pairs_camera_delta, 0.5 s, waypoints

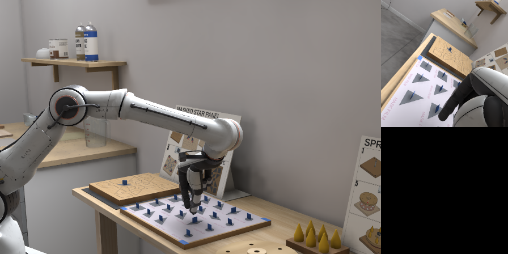R 0 234 1589, -4 96 28, -44 -26 86, 3, tips 22 48 177, 22 84 178, 8 62 105, -14 57 94, -30 55 85. Base. Camera 563, -3 -99 -17

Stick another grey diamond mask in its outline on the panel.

position x=+11 y=+10 z=-15 rotation rx=-0.6 ry=+0.4 rz=-0.1 grip=+1 thumb thumb_x=+0 thumb_y=+0 thumb_z=+0 index index_x=+1 index_y=+0 index_z=+0 middle middle_x=+0 middle_y=+0 middle_z=+0 ring ring_x=+0 ring_y=+0 ring_z=+0 little little_x=+0 little_y=+0 little_z=+0 | base forward=+0 left=+0 turn_left=+0.0
